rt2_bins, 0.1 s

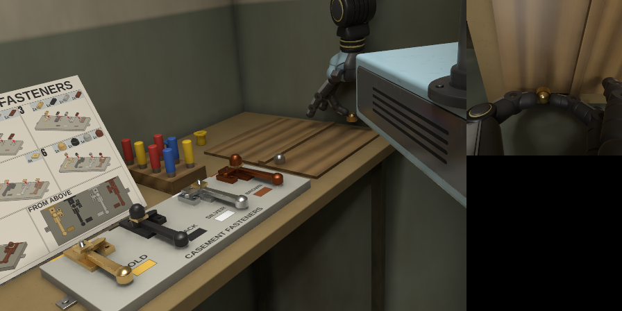R 753 63 46, 11 -1 -99, 69 72 7, 19, tips 0 -23 158, 30 106 171, 0 19 160, -30 102 173. Base. Camera -372 403 401, 94 -1 -35, -6 -99 -11

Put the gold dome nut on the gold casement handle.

0 128 128 128 128 128 128 248 128 128 128 128 126 129 128 128 128 128 126 129 128 128 128
